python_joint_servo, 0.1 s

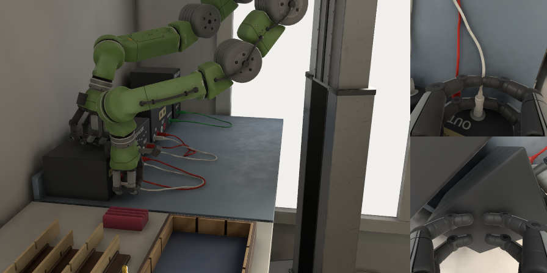R joints -32 39 6 40 160 75 66, 620 139 112, 29 19 -94, -56 83 0, 12, tips 18 -14 127, 18 13 127, -18 17 129, -18 -17 129. L joints 11 17 10 53 161 106 30, 503 213 16, -9 -29 -95, 23 93 -30, 0, tips 18 11 130, 18 -1 131, -18 -10 129, -18 13 131. Torso joints 816. Base. Camera 470 1406 546, -12 -94 -31, -99 13 1
right.servo_j([-0.553, 0.677, 0.096, 0.696, 2.786, 1.316, 1.157])
right.gripper.move(0.012)
right.move_thumb(0.018, -0.014, 0.127)
right.move_index(0.018, 0.013, 0.127)
right.move_middle(-0.018, 0.017, 0.129)
right.move_ring(-0.018, -0.017, 0.129)
left.servo_j([0.193, 0.295, 0.176, 0.920, 2.818, 1.858, 0.517])
left.gripper.move(0.000)
left.move_thumb(0.018, 0.011, 0.130)
left.move_index(0.018, -0.001, 0.131)
left.move_middle(-0.018, -0.010, 0.129)
left.move_ring(-0.018, 0.013, 0.131)
torso.move(0.816)
base.move(0.000, 0.000, 0.000)

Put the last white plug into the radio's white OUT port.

right.servo_j([-0.551, 0.667, 0.099, 0.705, 2.788, 1.317, 1.156])
right.gripper.move(0.030)
right.move_thumb(0.018, -0.024, 0.130)
right.move_index(0.018, 0.024, 0.130)
right.move_middle(-0.018, 0.023, 0.131)
right.move_ring(-0.018, -0.023, 0.131)
left.servo_j([0.195, 0.297, 0.169, 0.912, 2.821, 1.851, 0.520])
left.gripper.move(0.020)
left.move_thumb(0.018, 0.020, 0.131)
left.move_index(0.018, -0.020, 0.131)
left.move_middle(-0.018, -0.020, 0.130)
left.move_ring(-0.018, 0.020, 0.131)
